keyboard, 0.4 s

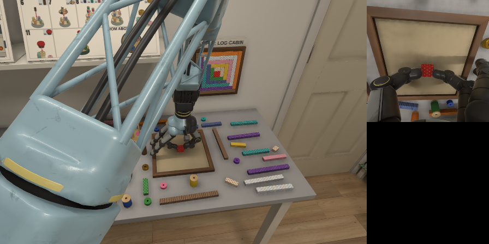R -10 650 629, -6 100 -1, -99 -6 -13, 21, tips 0 -25 158, 30 115 165, 0 20 160, -30 115 165. Camera 679, 0 63 78, 100 -1 0

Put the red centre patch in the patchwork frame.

> d1 f6 x15
